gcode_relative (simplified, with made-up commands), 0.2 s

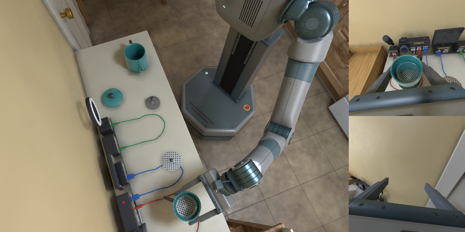R 492 -410 1433, 95 7 -29, 8 -100 -1, 128. L 749 348 1005, 75 -23 -62, -29 -96 0, 96. Base. Camera 784 322 1917, -25 -25 -94, -72 70 1

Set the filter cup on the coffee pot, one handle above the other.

T1 G91 G1 X-0.3 Y0.1 Z0.1
T2 G91 G1 X-20.0 Y-42.5 Z7.3 A0.3 B0.2 C-3.4 S88.0
